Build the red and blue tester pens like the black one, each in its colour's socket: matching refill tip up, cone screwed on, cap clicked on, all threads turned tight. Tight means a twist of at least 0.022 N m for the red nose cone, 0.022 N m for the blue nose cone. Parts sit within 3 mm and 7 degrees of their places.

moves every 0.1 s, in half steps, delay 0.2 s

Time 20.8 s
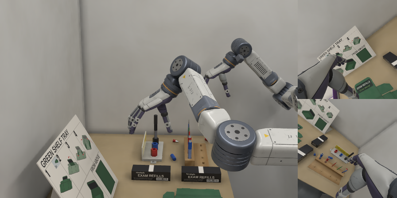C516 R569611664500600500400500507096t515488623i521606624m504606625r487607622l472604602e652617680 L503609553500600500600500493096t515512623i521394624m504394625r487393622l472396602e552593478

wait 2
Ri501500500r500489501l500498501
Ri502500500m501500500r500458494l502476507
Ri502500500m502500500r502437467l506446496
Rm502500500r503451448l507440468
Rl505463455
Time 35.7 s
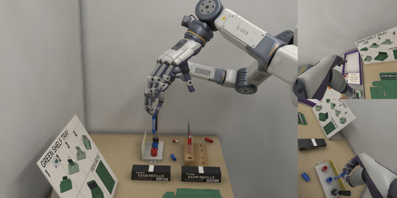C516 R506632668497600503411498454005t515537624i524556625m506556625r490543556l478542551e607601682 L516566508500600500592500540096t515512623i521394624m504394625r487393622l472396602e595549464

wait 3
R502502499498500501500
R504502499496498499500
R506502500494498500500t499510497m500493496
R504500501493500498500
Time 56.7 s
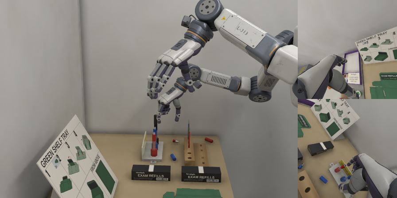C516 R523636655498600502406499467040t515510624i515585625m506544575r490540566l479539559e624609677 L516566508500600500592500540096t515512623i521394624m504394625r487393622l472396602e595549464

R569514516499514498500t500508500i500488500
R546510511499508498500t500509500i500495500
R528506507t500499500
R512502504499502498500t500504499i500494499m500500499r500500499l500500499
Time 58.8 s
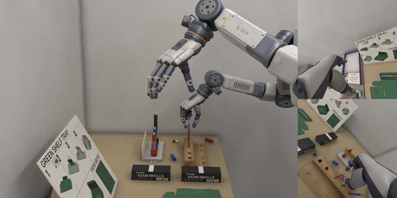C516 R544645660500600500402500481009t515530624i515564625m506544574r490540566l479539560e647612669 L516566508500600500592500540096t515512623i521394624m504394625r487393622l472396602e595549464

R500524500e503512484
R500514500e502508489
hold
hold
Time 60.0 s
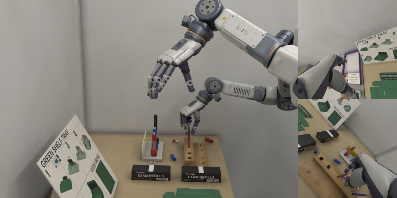C516 R544651661500600500402500481000t515535624i516556626m506544574r490540566l479539560e648614666 L516566508500600500592500540096t515512623i521394624m504394625r487393622l472396602e595549464

Rt500501500
Rt501504498i501495498m500500498r500500498l500500498
Rm500500497r500500497
Rt501508498i501496499m500500497l501500497
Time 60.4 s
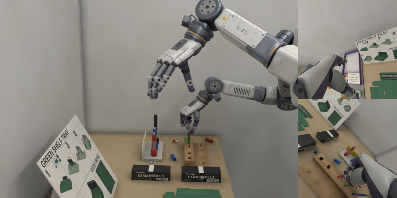C516 R544651661500600500402500481000t515536625i517552626m506544574r490540566l479539559e648614666 L516566508500600500592500540096t515512623i521394624m504394625r487393622l472396602e595549464

Rt501508498i500497499m500500497r500500497
hold
Ri500496499m500500498r500501498l500501499
hold
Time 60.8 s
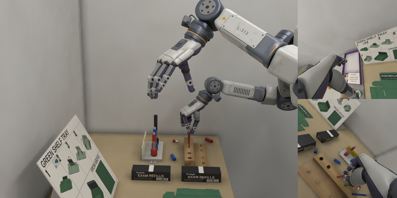C516 R544651661500600500402500481000t515537624i517551626m506544570r490540563l479539556e648614666 L516566508500600500592500540096t515512623i521394624m504394625r487393622l472396602e595549464

Rt501504499i501497499
Rt500501500i500499500m500500501r500499501l500499500
Rt500498500i500502500
Rt500496500i499506501l500499501
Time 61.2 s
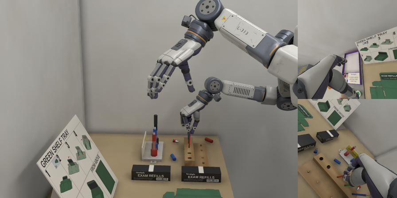C516 R544651661500600500402500481000t515537624i517551625m506544569r491541561l479540555e648614666 L516566508500600500592500540096t515512623i521394624m504394625r487393622l472396602e595549464

Rt500492500i498511500m500500501
Rt500494500m500500502r500500502l500500502
Rt500499500m500500502
Ri500502500m500500502l500500502
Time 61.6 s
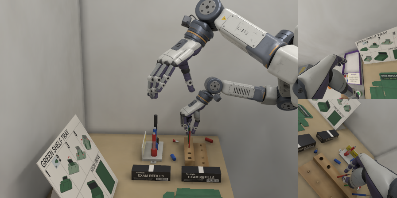C516 R544651661500600500402500481006t515531625i516559626m506544570r491540562l479539556e648614666 L516566508500600500592500540096t515512623i521394624m504394625r487393622l472396602e595549464

Rm500500502r499500502
Rm500500502l500500502
hold
Rr500501501
Rl501500500
hold
R501500502
R504500505t500504500i500496500
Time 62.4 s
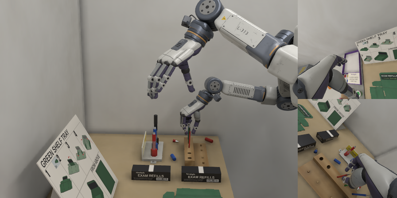C516 R544651661500600500402500481007t515531625i516562626m506544574r490540566l479539560e648614666 L516566508500600500592500540096t515512623i521394624m504394625r487393622l472396602e595549464

R505500507t500506500i500494500
Ri500494500
Rt500505500i501494500
Rt500505500i501494500
Ri500496500
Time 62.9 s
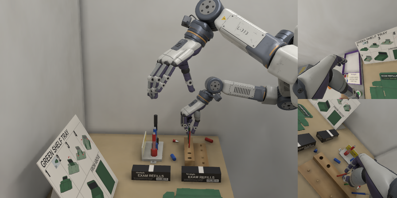C516 R545651661500600500402500481000t515536625i516557626m506544574r490540566l479539560e649614666 L516566508500600500592500540096t515512623i521394624m504394625r487393622l472396602e595549464

Rt501505498i501494498m500500499r500500499l500500499
Rt501506497i501493497m500500497r500500497l500500497
Rt501508497i502491497
Ri501492498m500500497r500500497l500500497
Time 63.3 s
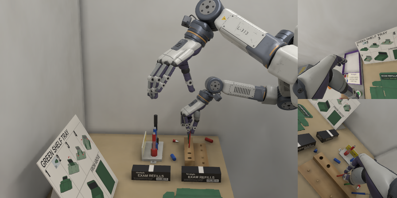C516 R545651661500600500402500481000t515538625i516554626m506544574r490540566l479539559e649614666 L516566508500600500592500540096t515512623i521394624m504394625r487393622l472396602e595549464

Rt501507499i501493499m500500497r500500497
Rm500500497r500501498l500501498
Rr500501498
hold
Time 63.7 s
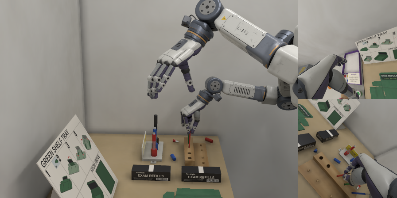C516 R545651661500600500402500481000t515538625i516553626m506544570r490540562l479539556e649614666 L516566508500600500592500540096t515512623i521394624m504394625r487393622l472396602e595549464

R500498500
R500494500
R500484500i501496499
R500468500i500496499m500500501r500500501l501500501
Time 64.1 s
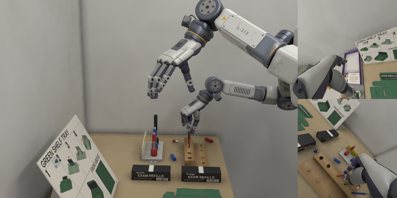C516 R545651661500600500402500481000t514537625i517552626m506544568r490541560l478540555e649614666 L516566508500600500592500540096t515512623i521394624m504394625r487393622l472396602e595549464

R500454500t502507498i500497499
R500440500
R500436500
R500440500m500500501
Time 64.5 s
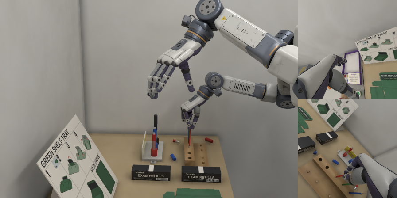C516 R545644661500600500402500481000t514538625i516553626m506544569r490541561l479540555e648612668 L516566508500600500592500540096t515512623i521394624m504394625r487393622l472396602e595549464

R502454499
R500468500r500500501l500499501
R500480500
hold
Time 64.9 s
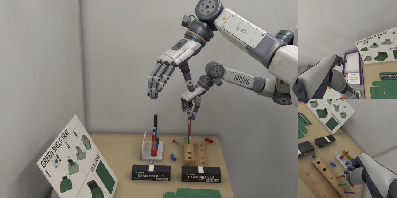C516 R545634661500600500402500481000t515538625i516552626m506544570r490541561l479540555e646610672 L516566508500600500592500540096t515512623i521394624m504394625r487393622l472396602e595549464

hold
R500500500
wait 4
R493498498
R484496497
R469492492
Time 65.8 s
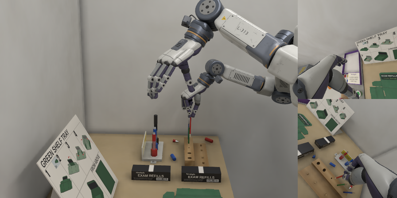C516 R545632661500600500402500481000t515538625i516552626m506544570r490541562l479539556e645609672 L516566508500600500592500540096t515512623i521394624m504394625r487393622l472396602e595549464

R455488488
R435482485499500498500
R419478482
R405474477497500499500
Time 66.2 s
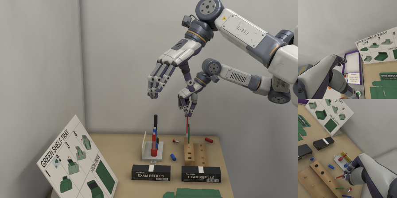C516 R540631660500600500402500480000t515538625i516552626m506544570r490541562l479539556e640609674 L516566508500600500592500540096t515512623i521394624m504394625r487393622l472396602e595549464

R398472475497500499500
R400470476
R407472478499500498500
R425478480499500498500
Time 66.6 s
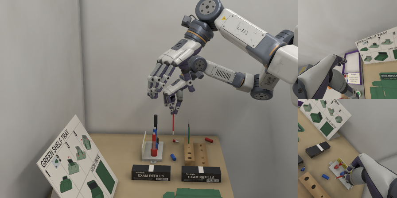C516 R524626656502600499402502480000t515538625i516552626m506544570r490541562l479539556e621606680 L516566508500600500592500540096t515512623i521394624m504394625r487393622l472396602e595549464

R440482486
R461488491
R475492494
R488496496498500501500
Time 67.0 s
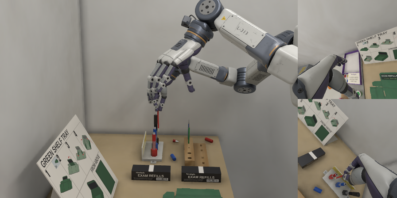C516 R508622652504600498402503480000t515538625i516552626m506544570r490541562l479539556e604599682 L516566508500600500592500540096t515512623i521394624m504394625r487393622l472396602e595549464

hold
hold
R500500500
hold
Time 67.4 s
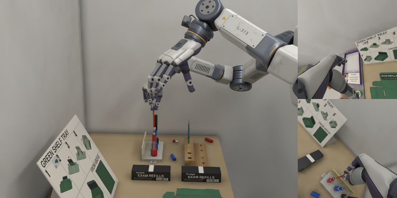C516 R505621652503600498402503480000t515538625i516552626m506544570r490541562l479539556e601598682 L516566508500600500592500540096t515512623i521394624m504394625r487393622l472396602e595549464

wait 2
R500504500
R500508500
R500512500
R500512500
R500510500
R500506500
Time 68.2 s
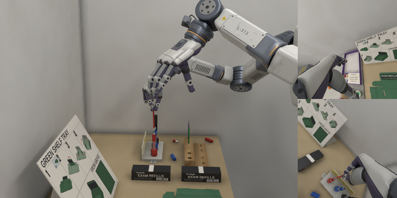C516 R505622652503600498402503480000t515538625i516552626m506544570r490541562l479539556e601598682 L516566508500600500592500540096t515512623i521394624m504394625r487393622l472396602e595549464

R501504502
hold
hold
hold
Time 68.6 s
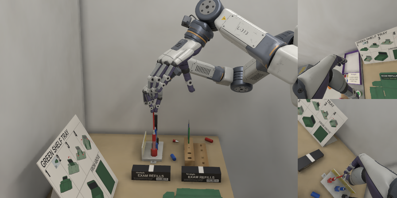C516 R505624652503600498402503480000t515538625i516552626m506544570r490541562l479539556e602599682 L516566508500600500592500540096t515512623i521394624m504394625r487393622l472396602e595549464

hold
R500504500
R500510500
R500522500502500499500
R498532501
R498544501
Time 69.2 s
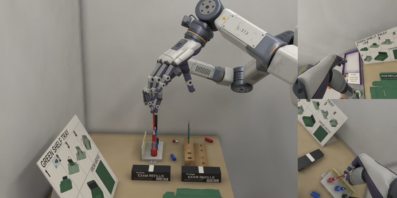C516 R505624652503600498402503480000t515538625i516552626m506544570r490541562l479539556e602599682 L516566508500600500592500540096t515512623i521394624m504394625r487393622l472396602e595549464

R500552500
R499558498
R500560500
R500558500
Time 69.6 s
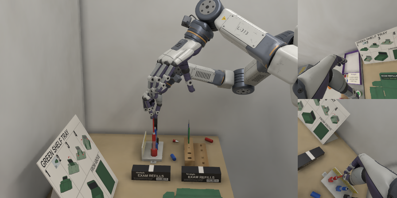C516 R505632652504600498402503480000t515538625i516552626m506544570r490541562l479539556e603602680 L516566508500600500592500540096t515512623i521394624m504394625r487393622l472396602e595549464

R500550500500500500500
R500536500
R500522500
R500510500
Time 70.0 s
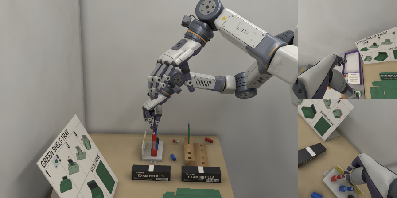C516 R505642652504600498402503480000t515538625i516552626m506544570r490541562l479539556e605605678 L516566508500600500592500540096t515512623i521394624m504394625r487393622l472396602e595549464

hold
hold
hold
Rt500503499i500498499
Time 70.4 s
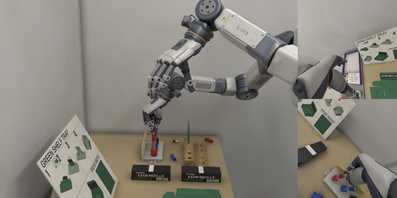C516 R505645652504600498402503480000t515538625i516552626m506544570r490541562l479539556e606606678 L516566508500600500592500540096t515512623i521394624m504394625r487393622l472396602e595549464

Rt499500500i500501500
Rt500498500i500502501
Rt501497500i499507501
Rt501491499i498513500m500500501r500500501l500500501
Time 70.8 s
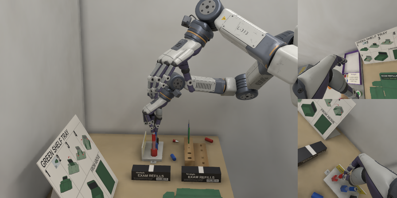C516 R505645652504600498402503480000t514536625i517551626m506544570r490541562l479539556e606606678 L516566508500600500592500540096t515512623i521394624m504394625r487393622l472396602e595549464

Rt501494499m500500503r500500502l500500502
Rt500497499i499506499m500500502
Rt500501500i500501500m500500502r500500502l500500502
Rm500500502
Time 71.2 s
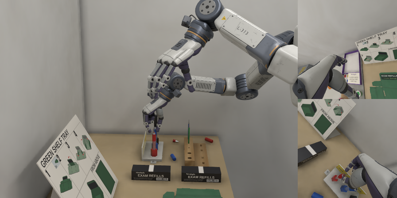C516 R505645652504600498402503480009t515529625i515563626m506544572r490541564l478539558e606606678 L516566508500600500592500540096t515512623i521394624m504394625r487393622l472396602e595549464

Rt500501500
Rr500499501
hold
hold
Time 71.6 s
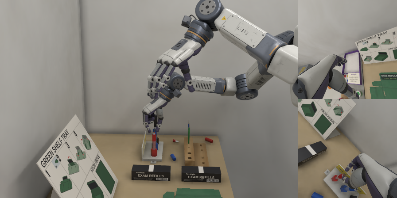C516 R505645652504600498402503480008t515531625i515563626m506544574r490541565l478539559e606606678 L516566508500600500592500540096t515512623i521394624m504394625r487393622l472396602e595549464

hold
R500492500
R500482500t500499500i500501500
R500464500
R505450502t500499500
R521442518
